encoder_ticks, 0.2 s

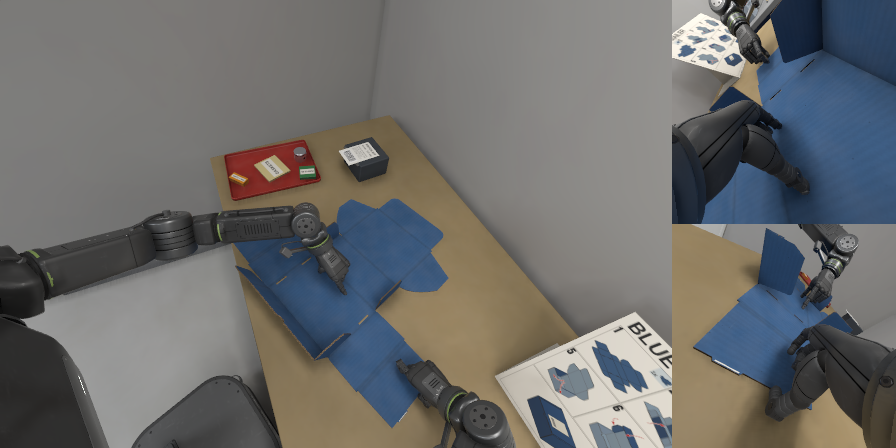R joints 57 46 -64 56 117 -72 -89, 558 -284 823, 2 15 -99, 11 98 15, 32, tips 12 8 91, 13 70 92, 5 36 62, -8 34 56, -18 33 50. L joints 58 14 -58 58 82 -67 -56, 585 10 831, 1 -1 -100, -9 100 -1, 55, tips 10 8 104, 10 -83 105, 5 -38 53, -9 -35 48, -18 -35 43. Torso joints 708. Base. Camera 351 -240 1571, 40 42 -81, 75 -66 2
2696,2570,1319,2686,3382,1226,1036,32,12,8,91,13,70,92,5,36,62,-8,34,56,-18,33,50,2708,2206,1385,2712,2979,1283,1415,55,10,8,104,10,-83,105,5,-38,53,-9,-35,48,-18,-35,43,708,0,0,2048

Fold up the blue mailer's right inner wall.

2680,2562,1357,2650,3440,1194,991,31,13,10,91,13,70,92,5,36,63,-8,34,55,-17,33,50,2703,2200,1381,2693,2978,1285,1404,40,12,-6,107,12,-72,108,5,-37,53,-9,-36,47,-18,-34,44,707,0,0,2048
